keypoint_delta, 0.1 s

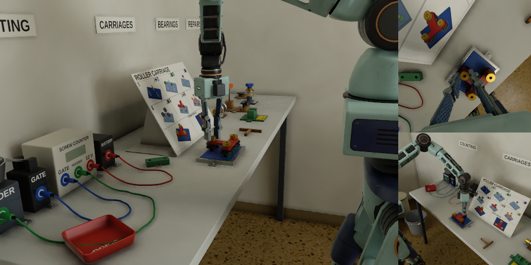R 35 332 1140, 0 100 1, 84 -1 55, 24. Base. Camera 1206, -1 28 96, 100 3 0

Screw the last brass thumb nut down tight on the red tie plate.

R501502501487500489518499511 B500500500
